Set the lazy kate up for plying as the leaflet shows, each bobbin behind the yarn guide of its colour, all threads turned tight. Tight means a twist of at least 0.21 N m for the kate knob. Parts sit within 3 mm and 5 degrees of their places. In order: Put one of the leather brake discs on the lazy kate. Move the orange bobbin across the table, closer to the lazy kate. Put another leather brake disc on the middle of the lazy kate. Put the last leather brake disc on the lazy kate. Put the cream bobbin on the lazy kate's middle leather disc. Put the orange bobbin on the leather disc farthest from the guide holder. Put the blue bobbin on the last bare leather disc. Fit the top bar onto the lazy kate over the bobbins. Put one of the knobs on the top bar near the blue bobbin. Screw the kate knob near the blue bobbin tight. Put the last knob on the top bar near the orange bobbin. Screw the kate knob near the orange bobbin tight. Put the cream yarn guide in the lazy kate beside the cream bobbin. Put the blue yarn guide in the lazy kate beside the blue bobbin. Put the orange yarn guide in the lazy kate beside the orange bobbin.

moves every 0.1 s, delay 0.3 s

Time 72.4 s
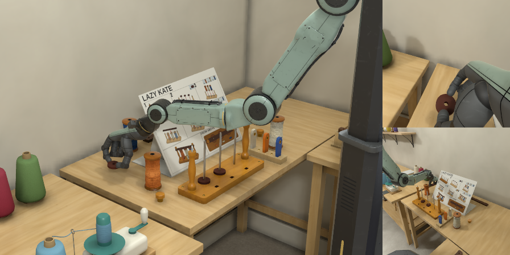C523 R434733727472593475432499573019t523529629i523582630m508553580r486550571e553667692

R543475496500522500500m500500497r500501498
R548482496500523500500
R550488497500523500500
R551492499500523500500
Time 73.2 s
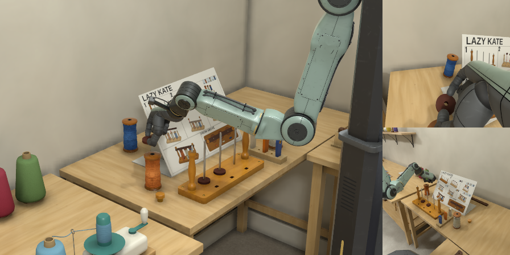C523 R467711726460592497486498599019t523530629i523582630m508554576r486552568e580678679

R549493510500523500500
R548493513500523500500
R548492515500523500500
R548492517500523499500
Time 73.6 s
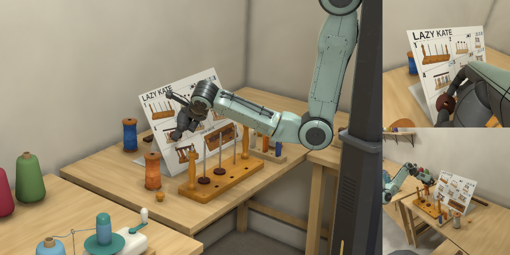C523 R489707729459591511522499597019t523530629i523582630m508554576r486552568e591679675

R546493519500523499500
R545493520500523500500
R545493520500523500500
R545492521500523500500
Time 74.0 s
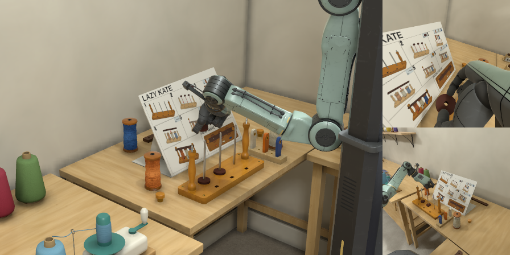C523 R511703735464590524554499584019t523530629i523582630m508554576r486552568e598679674

R539496518500521500500
R523508511500513499500
R508516505500506498500
R502511501t500503499i500496499
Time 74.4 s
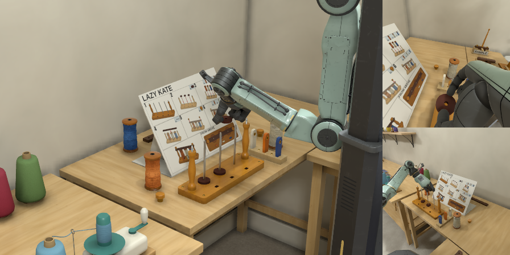C523 R531700744473590535579501561019t523530629i523582630m508554576r486552568e600679673

R500503500t500502499i500497499
Rt500501499i500498499m500500502r500499502
Rm500499504r500499503
R500502501m500499504r500498503
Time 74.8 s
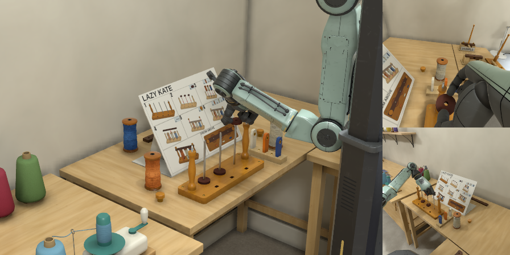C523 R538703747478590538586500550019t523530629i523582630m508554576r486552568e600679673

R499506501m500500503r500499503
R498511502
R499515501
R500520500
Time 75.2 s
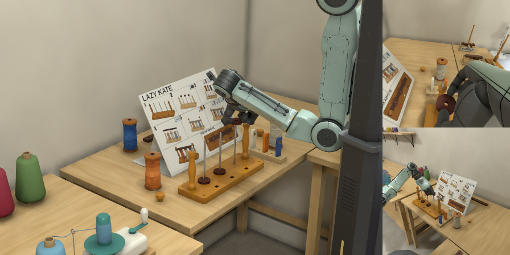C523 R538704748478590538586500551019t523530629i523582630m508553579r486551570e600679673

R500530500
R500539500m500500501
R500544500i501497499
R500546500t500502499i501496499m500500499r500500499
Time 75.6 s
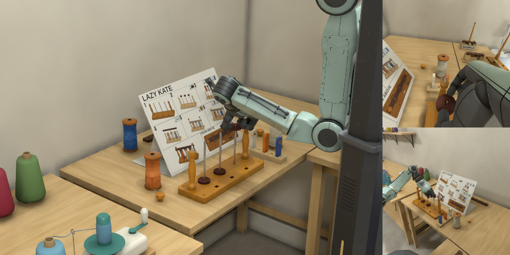C523 R537710748478590538586500551019t523530629i523582630m508553581r486550572e601679673

R500545499t500503499m500500498r500501498
R501539499i500495499m500500497r500501497
R500528500t500504498m500500497r500501497
R500516500m500501497
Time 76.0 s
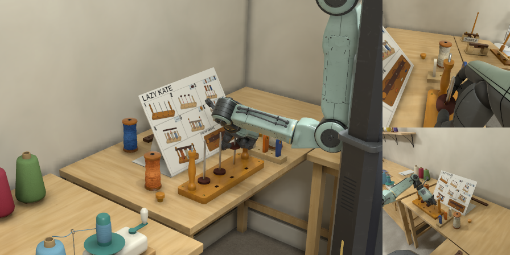C523 R537729748479590538586499550019t523530629i523582630m508553581r486550572e603679672

R500507500r500501498
Rt500502499i501497499r500500499
Rt500501500m500499502r500499501
Rm500499503r500499503
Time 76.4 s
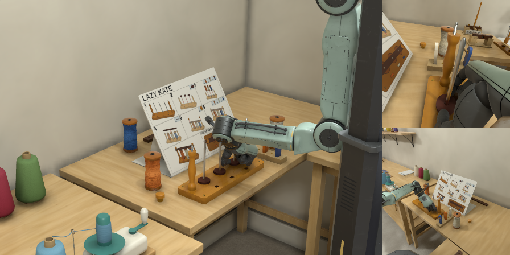C523 R537743748478590538586499550019t523530629i523582631m508554577r486551569e602679672

Ri500498499m500499502r500500502
Rt500500499i499500500m500501499r500501499
Ri500501500m500501498
Rt500499500m500501498
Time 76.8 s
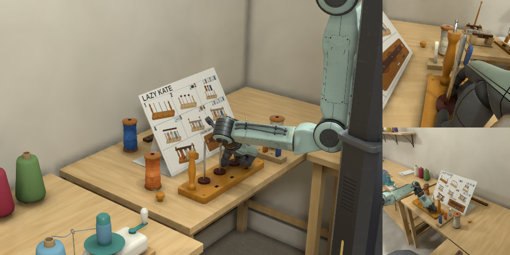C523 R537743748478590538586500551019t523529629i523582631m508553578r486551569e602679672

Rt500499500i500501500r500500499
Rt500498500i500502500
Rt500496500i499504500
Rt499495500i499506500m500499506r500498505
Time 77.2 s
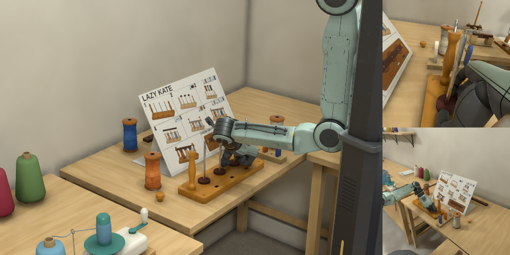C523 R537743748478590538586500551020t523529628i523583631m508554577r486552568e602679672

Rm500500507r500499506
Rm500500507r500499506
R500496500m500500506r500499506
R500484500m500499505r500499505
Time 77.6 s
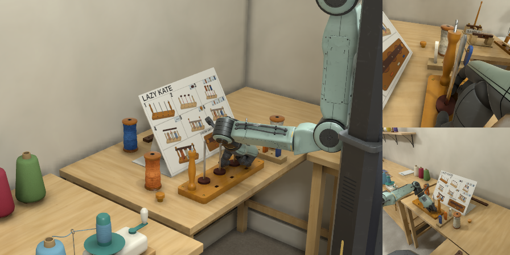C523 R537743748478590538586500551026t523525629i522587631m508554578r486551569e602679672

R500472500m500499504r500499505
R500463500
R500458500
R500456500m500500501
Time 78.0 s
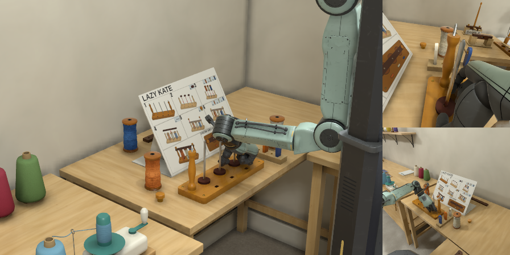C523 R537740748478590538586500551029t522523629i522590631m508553587r486549577e602679672

R500456500
R500456500
R500455501500498499500
R500452501499491497500
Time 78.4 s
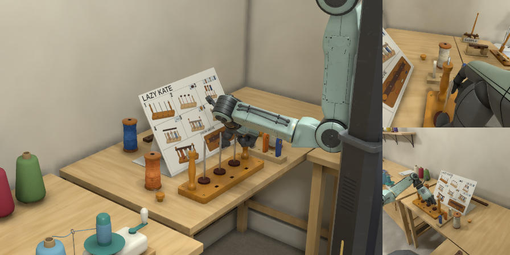C523 R537722748478590538586500551029t522523629i522590631m508553589r486549580e603679672

R502452504497484494500
R509459512497480492500
R515471521497478492500
R520492526497478492500
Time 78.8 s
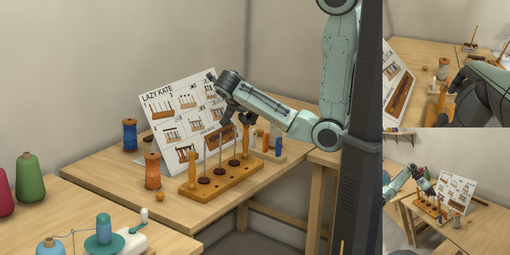C523 R537702748477591535583499556029t522523629i522590631m508553590r486549580e601679673

R522508527497479492500
R516518520498483494500
R508521510499487496500
R503516503500493497500
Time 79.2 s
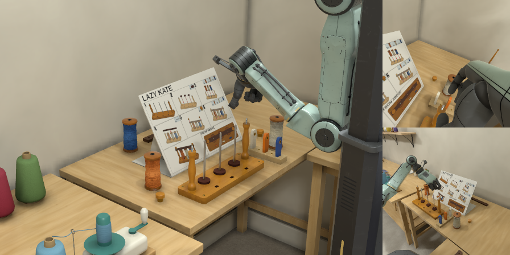C523 R543690755479595522561495579029t522523629i522590631m508553590r486549580e601679671

hold
hold
hold
Rt500500501i500500501
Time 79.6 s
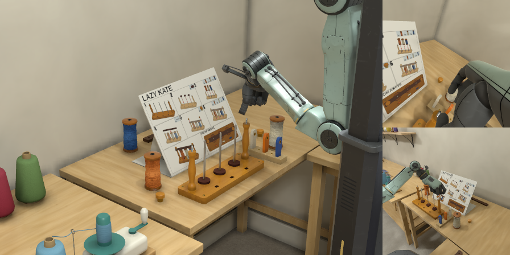C523 R548697760482597515543494590029t522523629i522590631m508553590r486549580e605679667

Rt500496507i500506509m499500509
Rt501485517i502519518m498512535
Rt501473519i506529517m499544555
Rt501470511i506526508m501569548
Rt498479502i507514501m502552525
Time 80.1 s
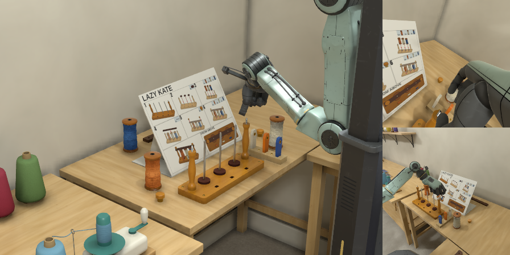C523 R548697760482597516543493590030t522522631i522591634m508552591r486549580e605679667

Rt496490499i504506499m502530504
Rt497496499m501513499
hold
Rm500505500
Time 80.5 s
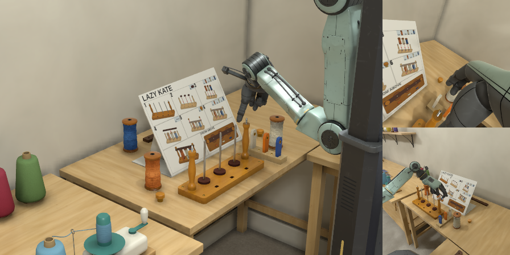C523 R548698760482597516543493590108t523491648i528623650m508613651r486549580e605679667

hold
R501499503500498499500t500507501i500498501m500496500
R506494508499494498500t500511501i500494501m500492500
R513494515499491497500t500513501i500491501m500490500
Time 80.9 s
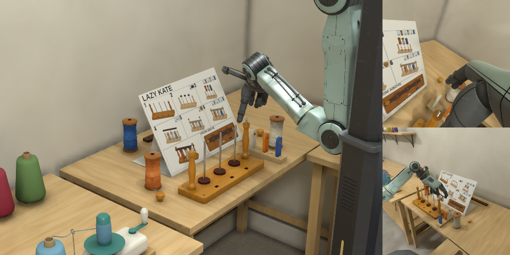C523 R548698760482597516543493590115t520487647i530625649m508625650r486549580e605679667

R520502524498488496500t499512500i500490500m500489500
R524510530498487495500t499511500i501490499m500489500
R526512532498486495500i501490499m500489500
R527513533498486495500t500507500i500490500m500489500
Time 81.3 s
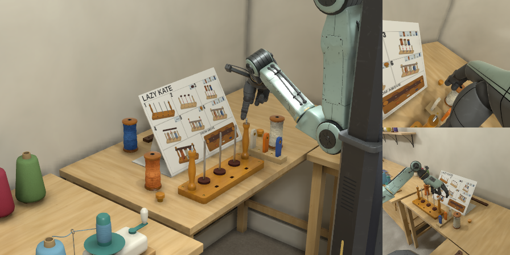C523 R551696764484598514536493593102t520497649i530618651m508618650r486549580e604679667

R528514534499485494500t500505500i500495500m500495500
R529515536499484494500i500494500m500495500
R531516537498484494500t500503500i500498500m500499500r500500499
R531516537498484494500t501500500m500498500r500499500
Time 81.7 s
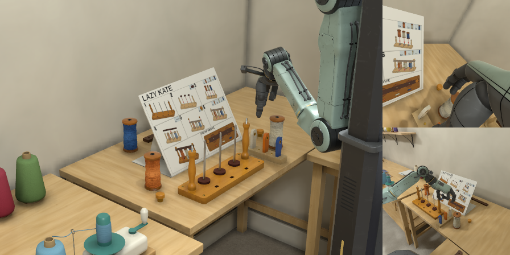C523 R562701777489599506514495599077t519509649i531605650m508604650r486549580e599679670

R524516529499488495500t500501500i500499500
R513515517499493497500
R505512506500497498500
Rr500501500
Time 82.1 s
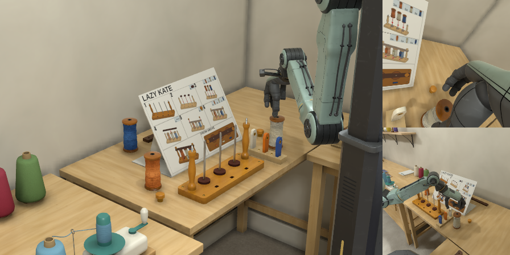C523 R576708793497600501489499599069t519512649i531601650m508601650r486549579e596679682

R500501499
hold
hold
R500505500
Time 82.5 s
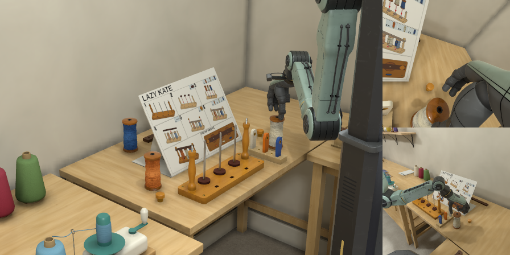C523 R580713797500600500482500598068t519513649i531600650m508600650r486548580e597679686

R500511499
R500517499
R500521500
R500521500
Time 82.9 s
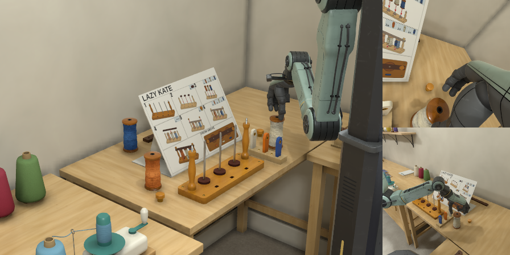C523 R580714798500600500482500598068t519513649i531600650m508600650r486549580e597679686

R500517500
R500510499
R500504499
hold
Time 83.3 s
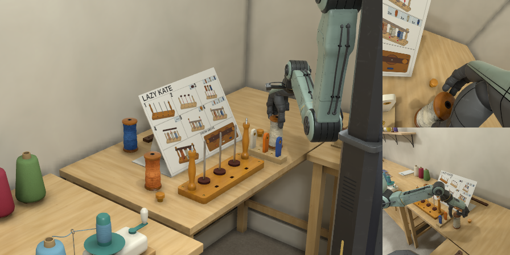C523 R580722797500600500482500598068t519513649i531600650m508600650r486549580e597679684

hold
Rt500502500i500498500m500498500
Rt500505500i500495500m500495500
Ri500495500m500495500
Rt500505500i500495500m500495500
Rt500504500i500495500m500495500
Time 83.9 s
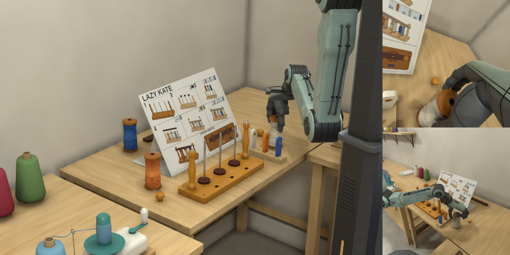C523 R580725797500600500482500598068t519513649i531600650m508600650r486549580e597679683

Rt500504500i500495500m500495500
Rt500503500i500495500m500495500
Rt500504500i500495500m500495500
Rt500504500i500495500m500495500
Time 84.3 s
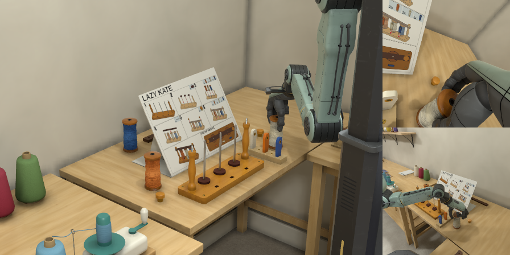C523 R580725797500600500482500598055t520519649i531593650m508593650r486549580e597679683

Rt500504500i500495500m500495500
Rt500504500i500495500m500495500
Rt500499500i500499500m500495500
Rt500504500m500499500r500500499
